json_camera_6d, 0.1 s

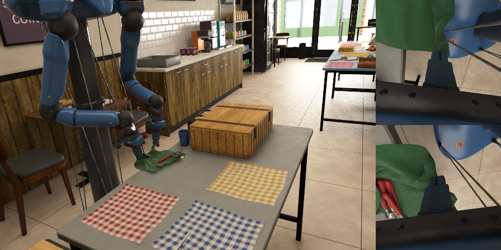R -240 155 1428, 20 82 54, -86 -12 49, 2. L -174 96 1573, -2 98 17, -87 -10 49, 2. Base. Camera 1451, -7 -94 -34
{"right": {"position": [-0.240, 0.155, 1.428], "rotation": [-0.462, 0.564, -0.684, -0.865, -0.116, 0.489], "gripper": 0.002}, "left": {"position": [-0.174, 0.096, 1.573], "rotation": [-0.498, 0.138, -0.856, -0.867, -0.104, 0.488], "gripper": 0.002}, "base": [0.000, 0.000, 0.000]}

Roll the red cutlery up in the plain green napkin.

{"right": {"position": [-0.240, 0.155, 1.428], "rotation": [-0.461, 0.563, -0.685, -0.865, -0.116, 0.487], "gripper": 0.024}, "left": {"position": [-0.174, 0.096, 1.573], "rotation": [-0.499, 0.138, -0.856, -0.866, -0.103, 0.489], "gripper": 0.024}, "base": [0.000, 0.000, 0.000]}
